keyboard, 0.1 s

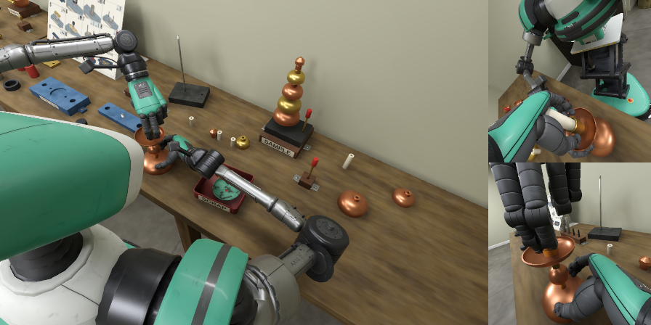R -216 682 548, -75 66 2, -7 -12 99, 57, tips 18 10 125, 23 81 125, 9 83 125, -10 41 62, -21 40 56. L -228 567 549, -1 100 0, -52 0 85, 35, tips 15 -22 124, 24 -72 126, 6 -71 125, -10 -41 61, -22 -40 55. Base. Camera 717, 5 79 62, 100 -6 0

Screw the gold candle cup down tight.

R> x15 L> q11 ring 0 0 1 little 0 1 1
